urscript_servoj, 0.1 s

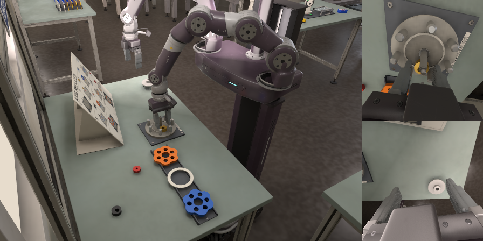R joints 43 19 26 104 0 31 -43, 322 -433 203, 0 0 -100, 0 -100 0, 94. L joints -46 56 19 79 -12 32 -42, 376 -101 55, 2 14 -99, -99 15 0, 44. Torso joints 801. Base. Camera 899 687 804, -49 -62 -61, -79 61 2
servoj([0.7479, 0.3290, 0.4587, 1.8163, -0.0010, 0.5378, -0.7470]) # right
rq_move(0) # right
servoj([-0.7992, 0.9735, 0.3269, 1.3750, -0.2124, 0.5644, -0.7370]) # left
rq_move(137) # left
set_torso([0.801])
set_base([0.000, 0.000, 0.0000])

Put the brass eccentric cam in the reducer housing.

servoj([0.7480, 0.3282, 0.4589, 1.8172, -0.0009, 0.5375, -0.7473]) # right
servoj([-0.7909, 1.0023, 0.3408, 1.3635, -0.2133, 0.5218, -0.7487]) # left
set_base([0.000, 0.000, -0.0005])
